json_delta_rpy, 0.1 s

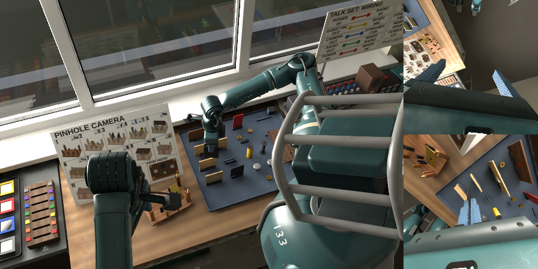R 382 -379 177, 1 0 -100, 23 -97 0, 3. L 390 146 566, 0 0 -100, 0 100 0, 110. Base. Camera 171 393 1226, 19 -60 -77, -96 -28 -2

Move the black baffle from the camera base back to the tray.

{"right": {"position": {"x": -10.4, "y": -14.0, "z": -7.6}, "rotation": {"roll": 0.0, "pitch": 0.0, "yaw": 4.3}, "grip": 0.00}}
